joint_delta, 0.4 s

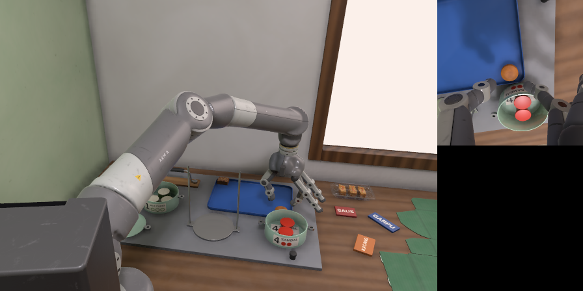R joints 24 70 -45 54 20 84 34, 606 -496 87, -1 0 -100, -48 -88 1, 52, tips 0 -39 176, 30 124 157, 0 36 178, -30 124 158. Torso joints 736. Base. Camera -344 -183 777, 89 -9 -45, -9 -100 1

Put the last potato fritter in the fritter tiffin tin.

R504509504488508495506501t500500500m500500500r500501499 B500500500
